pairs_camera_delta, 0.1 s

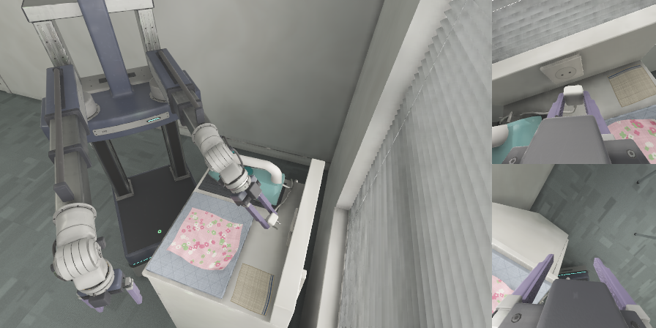R -312 342 671, -1 71 71, -98 14 -16, 80. L 66 158 788, 57 73 38, -52 67 -53, 35. Camera 1546, 1 -71 -70

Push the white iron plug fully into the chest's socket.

R: position x=+0 y=+0 z=+0 | L: position x=+5 y=-19 z=-18 rotation rx=-6.4 ry=+2.4 rz=-8.2 grip=-35
